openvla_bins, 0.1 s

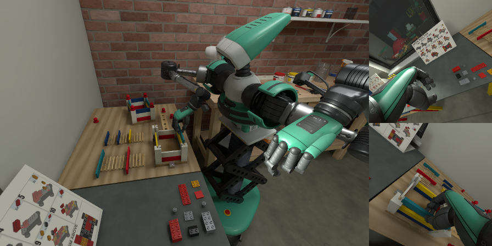R -21 41 893, -6 85 52, -98 6 -20, 3, tips 15 38 124, 24 55 125, 6 56 125, -11 43 56, -22 41 51. L 215 98 388, -4 86 52, 93 -16 33, 16, tips 15 -31 124, 24 -62 125, 6 -62 125, -10 -40 66, -22 -39 60. Base. Camera 1385, 3 -86 -52

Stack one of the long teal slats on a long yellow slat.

128 131 130 129 128 127 0 128 128 128 128 128 128 128 128 128 128 128 128 128 128 128 128 128 128 128 128 128 42 128 128 128 128 128 128 128 128 128 128 128 128 128 128 128 128 128 128
